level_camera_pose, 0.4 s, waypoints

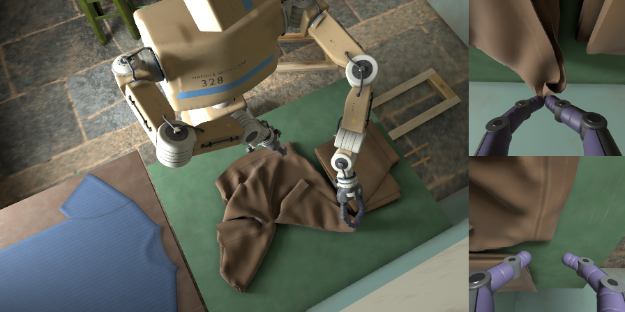R 179 1066 424, 47 86 21, -40 -1 92, 37, tips 0 -27 146, 0 26 147. L 420 1079 138, 28 59 -76, 91 8 40, 0, tips 0 6 147, 0 -11 148. Base. Camera 1159, 1 94 33, 100 -1 0
R545767356547586521460499592037t500500500i500500500 L605770284528559424591508540000t500500500i500500500 B500500500

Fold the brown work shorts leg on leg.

R547769359547585523457500590037t500499500 L605770284528559424591507540000t500486493i500523489
